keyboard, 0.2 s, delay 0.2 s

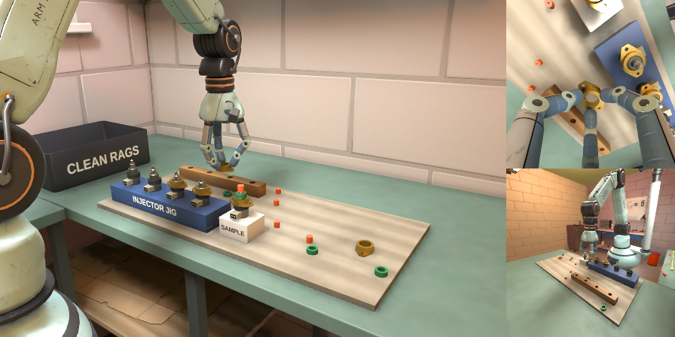R -69 273 848, 1 100 0, -98 1 18, 25, tips 0 -20 146, 19 11 146, -17 10 146. Base. Camera 398, -1 33 94, 100 2 0

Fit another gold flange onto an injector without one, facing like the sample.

> a44 r7 w6 q1 x15
